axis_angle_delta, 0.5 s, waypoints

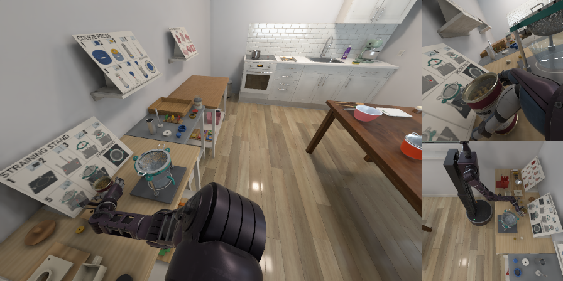R 631 -331 874, 90 -24 -37, -26 -97 0, 81, tips 13 -20 98, 18 96 100, 3 97 101, -11 97 98, -23 92 83. Base. Head -77 40. Camera 70 -85 1473, 17 -74 -65, -98 -22 0

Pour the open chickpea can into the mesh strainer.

position: 0.7 -0.2 -0.1; rotation: 0.54 0.74 0.41 0.2; thumb: 0.0 0.7 0.4; index: 0.0 -0.2 0.1; middle: 0.0 -0.5 0.2; ring: 0.0 -0.5 0.3; little: 0.0 -0.7 0.5
base: 0.0 0.0 0.0
